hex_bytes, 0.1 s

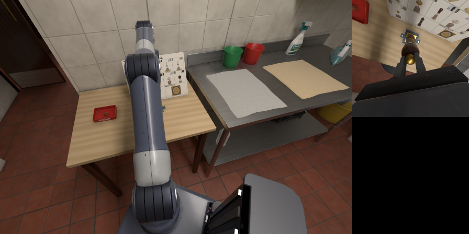R -139 465 725, 0 100 0, 58 0 81, 25. Camera 745, 0 75 66, 100 0 0

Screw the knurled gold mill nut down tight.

800800800801801A71FFF
